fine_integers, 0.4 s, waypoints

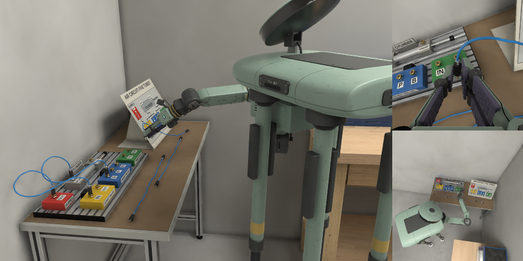R 693 310 944, 44 65 -62, 66 -70 -26, 13. Base. Camera -723 735 1462, 86 -40 -33, -43 -90 -2
69293,31030,94354,-23058,-7568,-9374,1262,0,0,0

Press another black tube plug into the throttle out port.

72004,35536,92966,-19288,-10923,-12291,0,-2,-1,0
